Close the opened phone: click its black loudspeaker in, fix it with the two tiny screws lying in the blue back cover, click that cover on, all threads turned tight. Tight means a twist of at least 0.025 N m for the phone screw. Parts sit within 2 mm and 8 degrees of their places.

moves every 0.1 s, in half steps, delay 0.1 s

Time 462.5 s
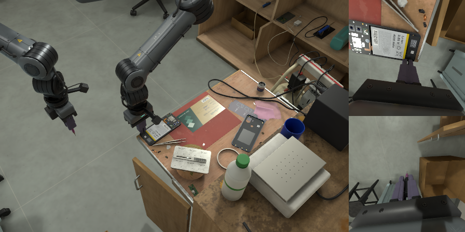C554 R407712393500600500569500427011e348606418 L466735404499600502424501435003e513629446

hold
L500502500
L500502500
hold
hold
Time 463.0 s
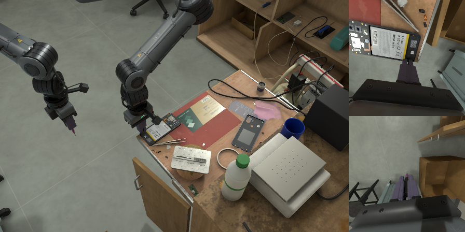C554 R407712393500600500569500427011e348606418 L466735404499600502424501435003e513629446

hold
hold
hold
hold
hold
L500500500500500500510
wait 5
L500498500
L500492500
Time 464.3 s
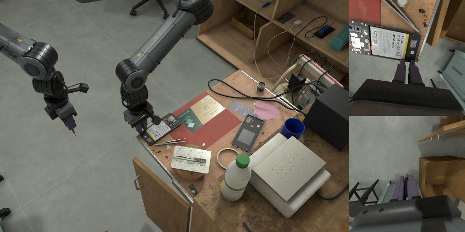C554 R407712393500600500569500427011e348606418 L466735404500600502424501435013e513629446

L500486500
L500484500
L500488500
hold
hold
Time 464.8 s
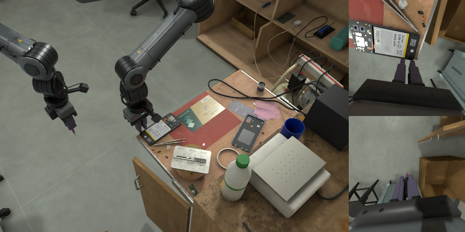C554 R407712393500600500569500427011e348606418 L466732405500600502424501435013e514627446

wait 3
L518490500500498500500
L537482503500496503487
L537482503500488506500
L524490503502478509500
L513494502502472512500
